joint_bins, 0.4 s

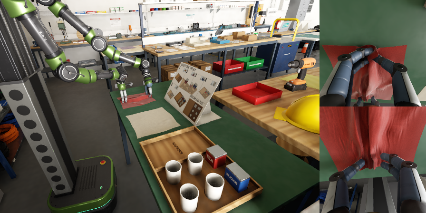R joints -35 10 70 39 -66 104, 425 96 23, 0 0 -100, 16 -99 0, 35, tips 0 -27 145, 12 26 147, -12 26 147. L joints -4 34 30 44 -63 81, 627 117 14, 0 1 -100, 13 -99 -1, 0, tips 0 4 141, 12 -7 144, -12 -7 144. Torso joints 816. Base. Camera 441 -1106 579, 19 86 -47, 97 -24 -4

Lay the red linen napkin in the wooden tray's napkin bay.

128 130 121 130 132 124 72 128 128 128 128 128 128 128 128 128 128 129 127 128 128 127 0 128 128 128 128 128 128 128 128 128 128 128 128 128
